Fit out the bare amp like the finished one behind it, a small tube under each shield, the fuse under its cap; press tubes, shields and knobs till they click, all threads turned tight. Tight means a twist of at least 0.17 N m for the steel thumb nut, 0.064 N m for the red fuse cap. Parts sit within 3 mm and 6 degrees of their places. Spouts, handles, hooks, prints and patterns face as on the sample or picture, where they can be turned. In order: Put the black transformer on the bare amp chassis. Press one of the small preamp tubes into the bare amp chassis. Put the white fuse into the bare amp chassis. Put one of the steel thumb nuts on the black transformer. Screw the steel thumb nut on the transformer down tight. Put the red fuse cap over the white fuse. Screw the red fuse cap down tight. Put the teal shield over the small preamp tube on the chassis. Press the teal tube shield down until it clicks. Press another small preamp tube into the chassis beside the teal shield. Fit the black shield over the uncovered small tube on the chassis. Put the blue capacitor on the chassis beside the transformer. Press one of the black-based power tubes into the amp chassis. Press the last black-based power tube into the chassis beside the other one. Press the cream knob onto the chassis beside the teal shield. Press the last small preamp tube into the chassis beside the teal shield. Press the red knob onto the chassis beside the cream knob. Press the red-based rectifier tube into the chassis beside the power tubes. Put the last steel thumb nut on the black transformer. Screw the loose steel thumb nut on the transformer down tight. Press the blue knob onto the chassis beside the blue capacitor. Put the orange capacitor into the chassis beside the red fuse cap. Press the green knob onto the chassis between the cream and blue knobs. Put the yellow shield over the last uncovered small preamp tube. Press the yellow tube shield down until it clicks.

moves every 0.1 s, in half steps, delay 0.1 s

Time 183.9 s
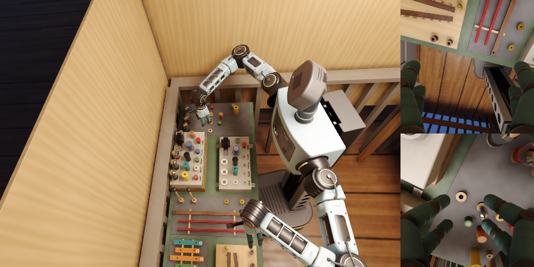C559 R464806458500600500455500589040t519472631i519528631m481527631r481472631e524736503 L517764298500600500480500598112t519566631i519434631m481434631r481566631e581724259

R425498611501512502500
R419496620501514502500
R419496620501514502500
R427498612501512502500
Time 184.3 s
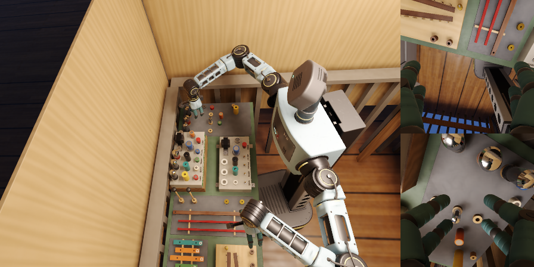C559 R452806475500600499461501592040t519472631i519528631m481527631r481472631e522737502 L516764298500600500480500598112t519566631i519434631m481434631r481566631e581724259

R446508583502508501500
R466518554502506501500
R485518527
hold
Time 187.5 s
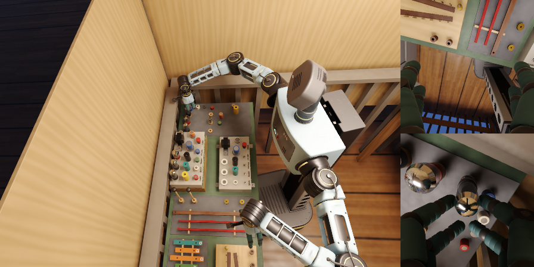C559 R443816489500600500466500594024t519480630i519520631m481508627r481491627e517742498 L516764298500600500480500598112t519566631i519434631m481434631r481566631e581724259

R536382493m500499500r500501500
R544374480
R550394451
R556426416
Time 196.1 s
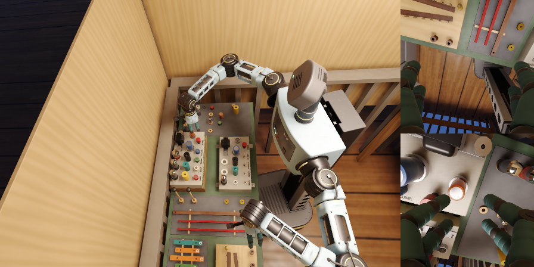C559 R450794443501600499476502597040t519472631i519528631m481528631r481472631e509738492 L516764298500600500479500598112t519566631i519434631m481434631r481566631e581723259

R441546601
R459568571
R478574538
R493566517
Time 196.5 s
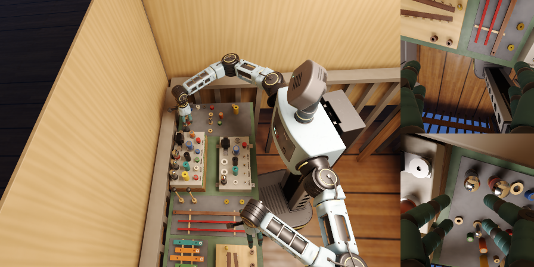C559 R442803457501600499478501598040t519472631i519528631m481528631r481472631e509740492 L516764298500600500479500598112t519566631i519434631m481434631r481566631e581723259

R499544502
hold
hold
hold
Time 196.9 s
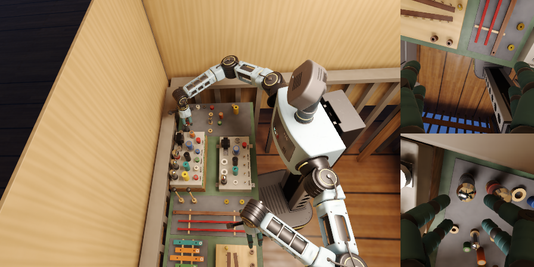C559 R441809458500600500478500598040t519472631i519528631m481528631r481472631e509742491 L516764298500600500480500598112t519566631i519434631m481434631r481566631e581723259

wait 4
R503498497
hold
hold
hold
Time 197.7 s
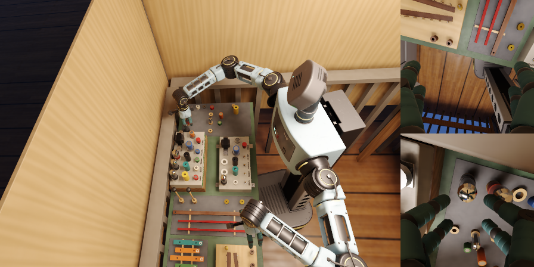C559 R441809457500600500478500598040t519472631i519528631m481528631r481472631e509742491 L516764298500600500480500598112t519566631i519434631m481434631r481566631e581723259

hold
R504510501
R504522501500502500500
R504532501
R504536501
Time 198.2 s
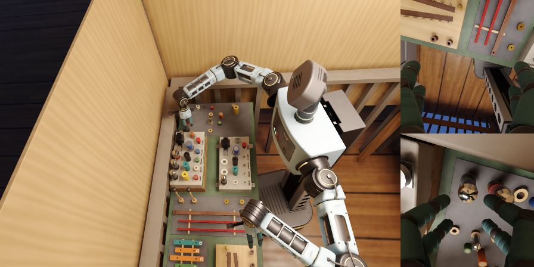C559 R441811457500600500479500598040t519472631i519528631m481528631r481472631e509743491 L516764298500600500480500598112t519566631i519434631m481434631r481566631e581723259

R502538501
R502536499t500505501i500494500m500495500r500505500
R502526499t500509501
R502514499t500504500i500494500m500495500r500505500
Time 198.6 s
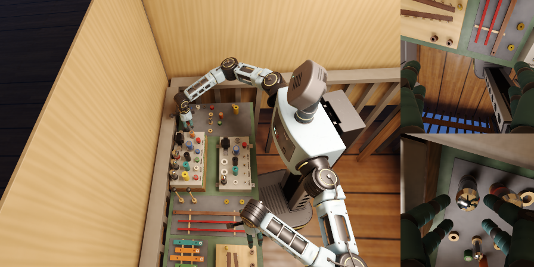C559 R442817457500600500479500598036t519474631i519526631m481526631r481474631e509745490 L516764298500600500480500598112t519566631i519434631m481434631r481566631e581723259

R502506501t500505500i500495500m500495500r500505500
Rt500502500i500498500m500499500r500501500
Rt500506498i500492497m500494498r500507498
Rt500510497i500486495m500488496r500512496
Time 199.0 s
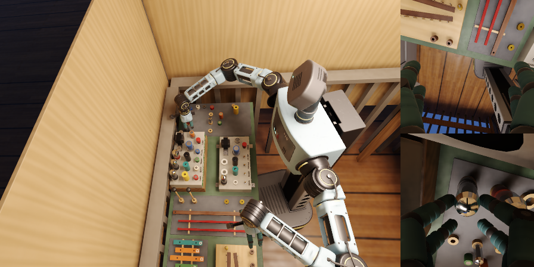C559 R442819457500600500479500598027t519479631i519522632m481521631r481479631e509745490 L516764298500600500480500598112t519566631i519434631m481434631r481566631e581723259

R502498499t500511496i500483494m500485495r500515495
R502492499m500489496r500511496
R502478499t500512497i500482494m500493498
R509462502500498500500t500511497i500484495m500498500r500502500
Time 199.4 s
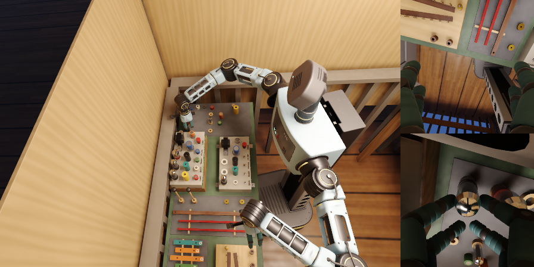C559 R442818457500600500479500598024t519480631i519521631m481508626r481492626e509745490 L516764298500600500479500598112t519566631i519434631m481434631r481566631e581723259

R534446502500492500500t500509498i500485496m500501501r500499501
R566436505500482500500t500507498i500488497m500504502r500496502
R605428510500472500500t500505498i500491497m500507502r500494502
R633426512500464500500t500506498i500489496m500505501r500495501
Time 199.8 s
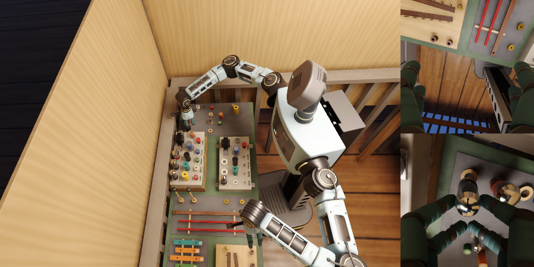C559 R448810458500600500473500596025t519481631i519522631m481509628r481491628e515740497 L516765298500600500480500598112t519566631i519434631m481434631r481566631e581723259

R645428508500462500500t500510497i500484494m500498499r500502499
R642432499499462498500t500511496i500482493m500493497r500506497
R632436479501464498500i500482494
R623442457501464496500
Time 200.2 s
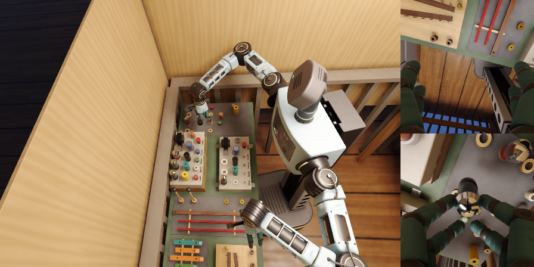C559 R470798459498600500454500589024t519481631i519521631m481509627r481492627e531730507 L517764298500600500479500598112t519566631i519434631m481434631r481566631e581723259

R605454426501468496500m500499500r500502500
R587464401499472496500
R562476379499474498500
R542486364499476498500e402550452
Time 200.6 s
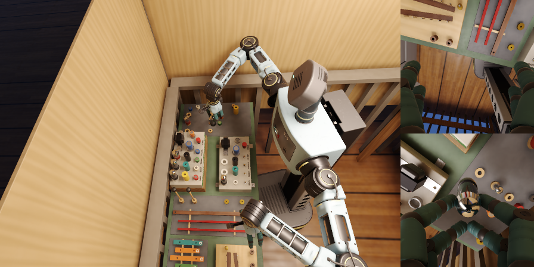C559 R486791446500600500439499579024t519481630i519521631m481508627r481493627e530730507 L517764298500600500479500598112t519566631i519434631m481434631r481566631e580723259

R529494347499474498500e375560425
R524496336499474498500e362558396
R521496328498472501500e365554372
R521498327498472501500e378550353
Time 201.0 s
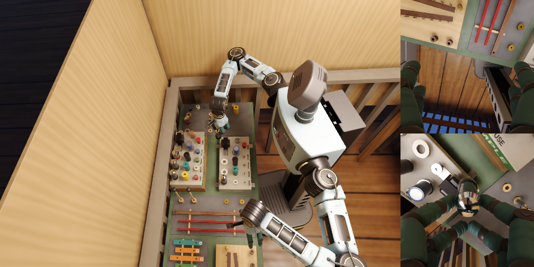C559 R491790422500600501428500570024t519481630i519521631m481508627r481493627e508740492 L516764298500600500480500598112t519566631i519434631m481434631r481566631e580724259

R522502330498472501500
R521510341498474501500
R518534373498480501500
R512560409498486501500
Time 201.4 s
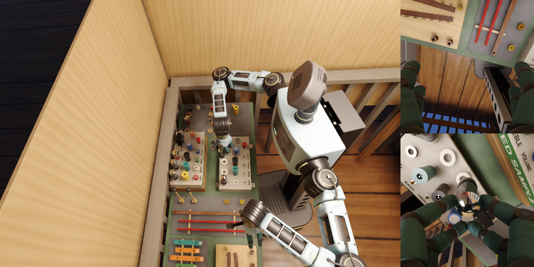C559 R493791394500600501418500558024t519481630i519521631m481508627r481493627e494746467 L516765298500600500480500598112t519566631i519434631m481434631r481566631e581724259

R508570450
R504564478
R503544495
hold
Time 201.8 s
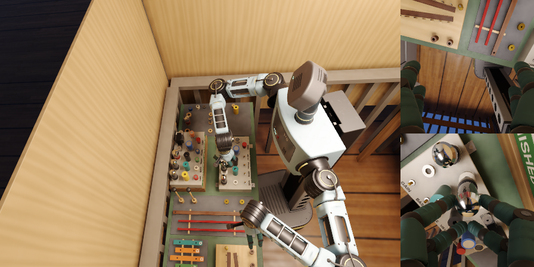C559 R494801385500600501416500554024t519481630i519521631m481508627r481493627e493751461 L516765298500600500479500598112t519566631i519434631m481434631r481566631e581724259

hold
hold
hold
hold
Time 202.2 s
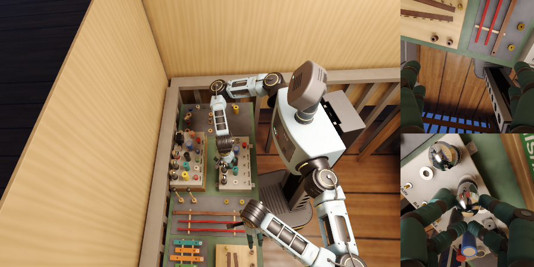C559 R495803385500600500416500554024t519481630i519521631m481508627r481493627e494751461 L516765298500600500479500598112t519566631i519434631m481434631r481566631e581724259

hold
hold
R501500504
hold
R501498504
R501498504
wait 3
R501500502
R501504502
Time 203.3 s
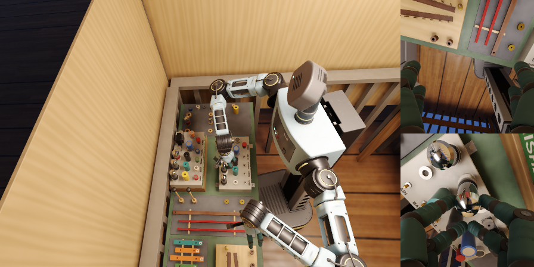C559 R494803385500600500416500554024t519481630i519521631m481508627r481493627e494751461 L516765298500600500480500598112t519566631i519434631m481434631r481566631e581724259

R502508501
R502510501
R502512501
R501514502
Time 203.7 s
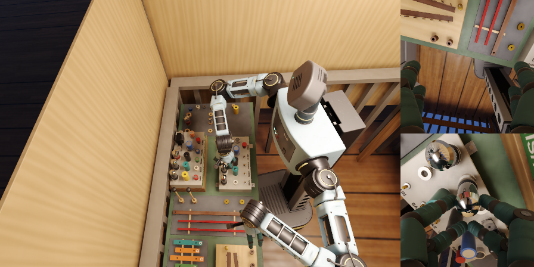C559 R494805385500600500416500554024t519481630i519521631m481508627r481493627e494752461 L516765298500600500480500598112t519566631i519434631m481434631r481566631e581724259

R501514502
R503514503
R503510503
hold
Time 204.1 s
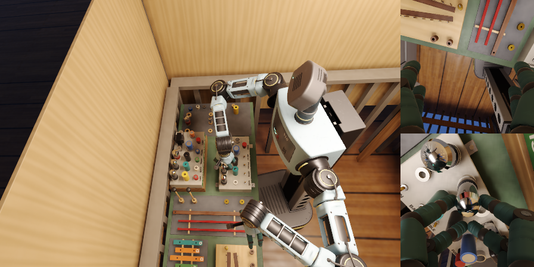C559 R494807385500600500416500554024t519481630i519521631m481508627r481493627e494753461 L516765298500600500480500598112t519566631i519434631m481434631r481566631e581724259

R501502502
hold
hold
hold
R502500501t499519492i500469485m500486492r500513492
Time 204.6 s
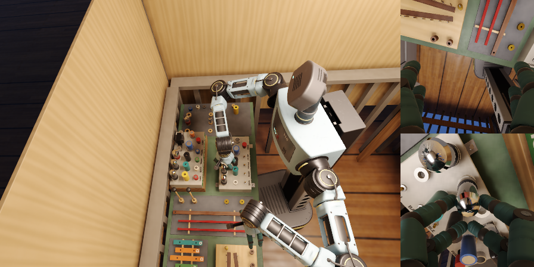C559 R494807385500600500416500554024t519481630i519521631m481508627r481493627e494753461 L516765298500600500479500598112t519566631i519434631m481434631r481566631e581724259

R502502501t499530484i500455470m500472480r500527480
R502508501t500534480i500451462m500468474r500531474
R501516502t500534480i500450461m500469474r500531474
R501522504
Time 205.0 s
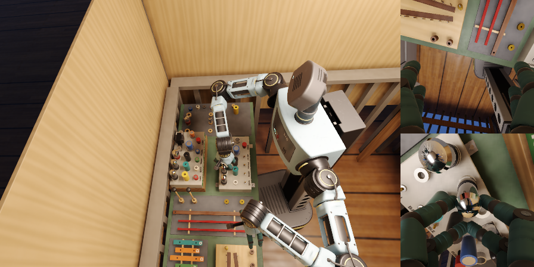C559 R494808385500600500416500554022t518482630i519521631m481505625r481495625e494753461 L517764298500600500480500598112t519566631i519434631m481434631r481566631e581724259

R501528504i500450462
hold
R501526504501500498500
hold
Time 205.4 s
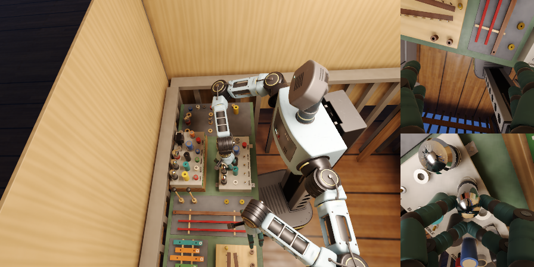C559 R494808385498600499416499554022t518482629i519520631m481505625r481495625e495753462 L517764298500600500480500598112t519566631i519434631m481434631r481566631e580724259

hold
hold
R501510504
R501498504t500527486i500459475m500475482r500525482
R499494504t500510497i500484495m500491495r500509495
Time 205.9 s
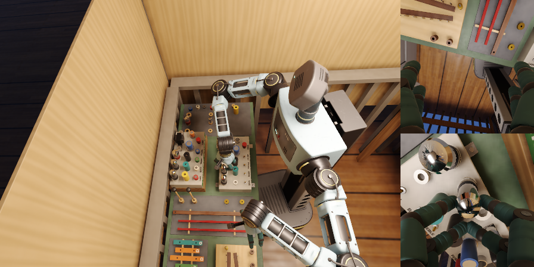C559 R495808385498600498416499554022t518482629i519520631m481505625r481495625e495753462 L517765298500600500480500598112t519566631i519434631m481434631r481566631e580724259

Rt500499500i500501500m500501500r500499500
R501494504t500498500i500503500m500503500r500497500
Rt500497499i500505500m500504500r500496500
R501494504t500494500i500507500m500514503r500486503
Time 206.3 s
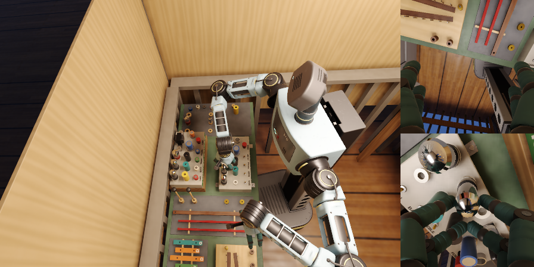C559 R494808385500600500416500554028t518478630i519523631m481507626r481492626e494753462 L516765298500600500479500598112t519566631i519434631m481434631r481566631e581724259

R501492502t500492501i500505500m500516504r500484504
R501474504t500495501i500502500m500515504r500485504
R500452506t500501501i500498500m500508503r500492503
R495428526
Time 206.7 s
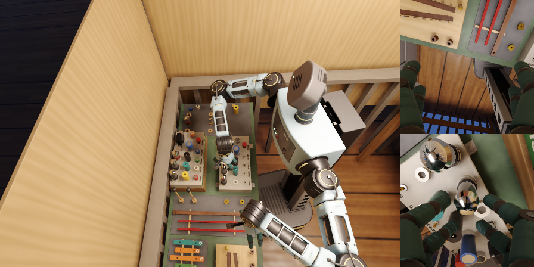C559 R494805385500600500416500554040t518472631i519528631m481523630r481477630e494751462 L516764298500600500480500598112t519566631i519434631m481434631r481566631e581724259

R486418550502500499500m500502501r500498501
R475440583505500496500
R465474611508500493500
R459508634512500492500
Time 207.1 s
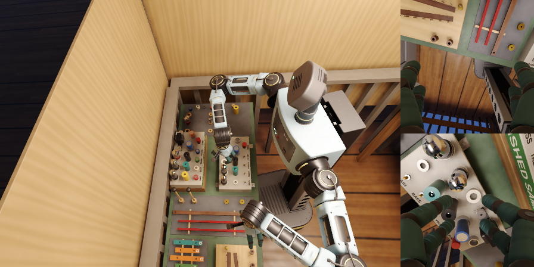C559 R491794394501600501416500554035t518475631i519525631m481525631r481475631e496746471 L517765298500600500480500598112t519566631i519434631m481434631r481566631e581724259

R453530648514500492500
R453540654516500491500
R451542657516500491500
R451542657516500491500
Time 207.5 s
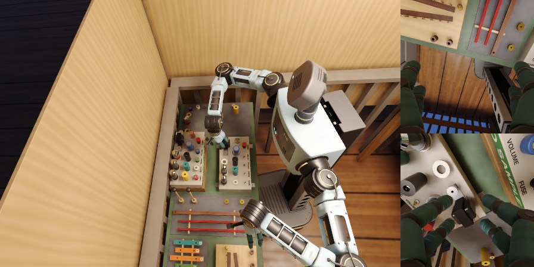C559 R484798417506600508416501554034t518475631i519525631m481525631r481475631e505743487 L516764298500600500480500598112t519566631i519434631m481434631r481566631e581724259

R451544657514500492500
R449544657516500491500
R449544657516500491500
R449544657516500491500
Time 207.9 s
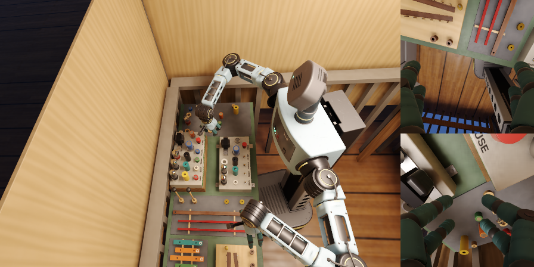C559 R475805443512598516416501554034t518475631i519525631m481525631r481475631e514740496 L516764298500600500479500598112t519566631i519434631m481434631r481566631e581724259

R449544657517500493500
R451544657519500492500
R451544657519500492500
R451544657518498490500
